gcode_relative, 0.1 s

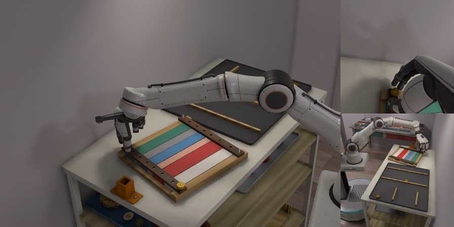R 833 89 61, 3 -2 -100, 59 -81 3, 33, tips 21 39 176, 34 93 178, 9 93 178, -14 57 94, -30 56 85. Base. Camera 121 1349 1132, 33 -77 -55, -93 -37 -4

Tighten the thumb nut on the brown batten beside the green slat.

G91 G1 X-0.2 Y0.2 Z3.3 A0.5 B0.3 C0.0 S32.7
